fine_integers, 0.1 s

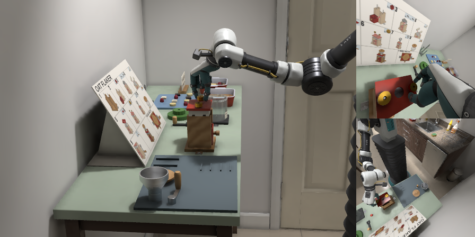R 475 -543 170, 0 0 -100, 52 -86 0, 18, tips 15 24 124, 15 70 126, 6 43 72, -10 40 62, -22 39 58. Base. Camera 728 986 609, -10 -94 -32, -99 12 -4
47461,-54322,17007,30263,8432,-36,1776,1493,2376,12442,1527,6976,12577,614,4329,7220,-966,4034,6211,-2151,3944,5785,0,0,0

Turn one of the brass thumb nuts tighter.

47592,-54402,16908,28748,12690,-49,1781,1474,2397,12442,1519,6920,12574,610,4330,7356,-966,4034,6411,-2139,3932,5926,-9,-3,-3
